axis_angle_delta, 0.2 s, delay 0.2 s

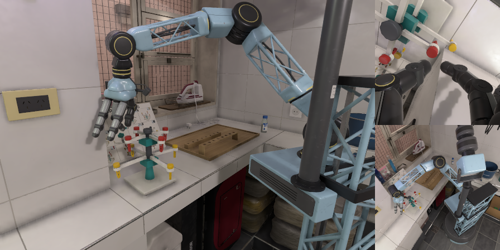R 345 674 288, 18 1 -98, -78 61 -14, 14, tips 0 -22 176, 30 125 157, 0 15 178, -30 119 162. Base. Camera -460 728 503, 90 -34 -27, -35 -94 1

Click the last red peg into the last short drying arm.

position: 0.6 2.8 -3.7; rotation: -0.20 -0.05 0.98 30.0; gripper: 0.0; thumb: 0.0 0.8 0.0; index: 0.0 -0.1 0.0; middle: 0.0 -0.8 -0.1; ring: 0.0 0.6 -0.5
base: 0.0 0.0 0.0
